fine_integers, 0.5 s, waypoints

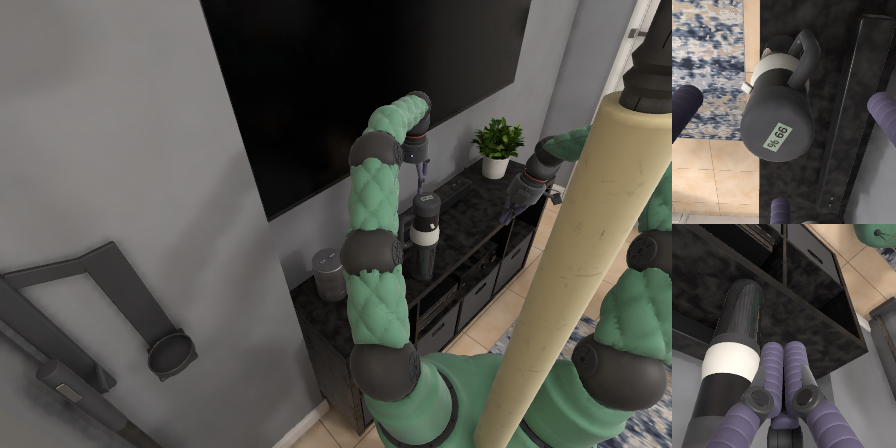R 582 -191 386, 3 28 -96, -89 -44 -15, 2. L 651 81 487, -1 0 -100, 24 97 0, 102. Camera -267 176 1116, 75 13 -64, 8 -99 -11
58218,-19137,38581,-24580,14985,1821,208,65130,8103,48691,-3742,-31097,-25,10200

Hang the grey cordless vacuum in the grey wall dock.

58040,-22059,39422,-26031,12778,2144,48,70056,2554,41731,-4299,-31133,4,10200
